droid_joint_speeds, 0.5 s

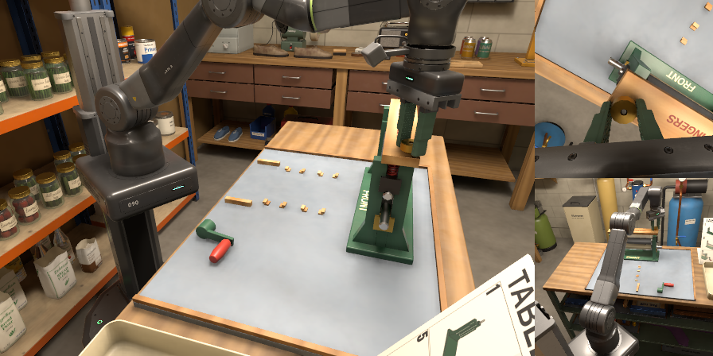R joints -23 61 19 0 100 -45, 747 215 234, 0 0 -100, -93 38 0, 30. Torso joints 470. Base. Camera 1025 -315 468, -68 56 -47, 64 77 -1

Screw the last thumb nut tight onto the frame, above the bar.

[0.00, 0.01, -0.02, 0.00, 0.02, 2.11, 0.78, 0.000, 0.000, 0.000, 0.000]
